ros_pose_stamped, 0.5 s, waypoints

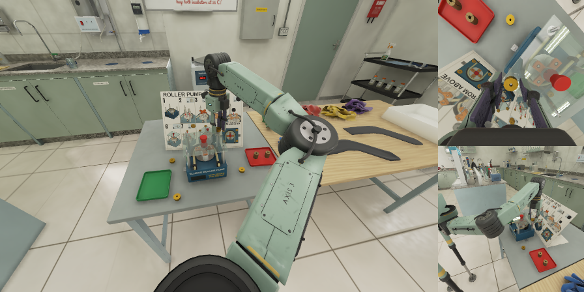R 774 -105 958, 0 0 -100, -60 80 0, 34. Base. Camera 240 -15 1311, 75 -13 -65, -18 -98 0
pose: {position: {x: 0.7744, y: -0.1051, z: 0.9583}, orientation: {x: 0.318, y: -0.948, z: 0.000, w: 0.001}}
gripper: {position: 0.0344}
base: {forward: 0.0000, left: 0.0000, turn_left: 0.000}

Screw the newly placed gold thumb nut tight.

pose: {position: {x: 0.7745, y: -0.1053, z: 0.9587}, orientation: {x: 0.798, y: -0.602, z: 0.000, w: 0.001}}
base: {forward: -0.0001, left: -0.0001, turn_left: 0.000}
